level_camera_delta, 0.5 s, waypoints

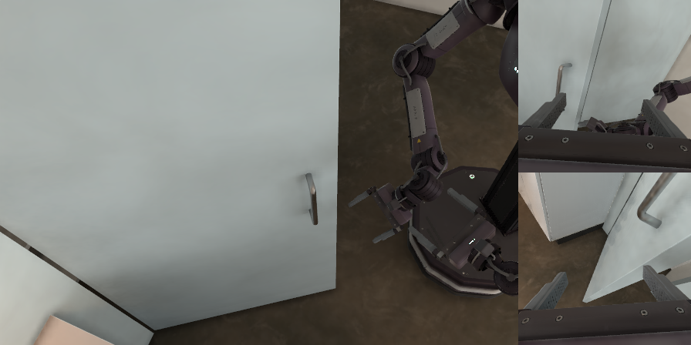R 126 1440 577, -73 67 -17, -51 -36 78, 110. L 250 1142 470, -61 12 78, 75 -20 63, 110. Camera 2344, -11 88 46, 99 12 0

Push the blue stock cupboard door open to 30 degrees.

R432556460515504502500 L500500500500500500500
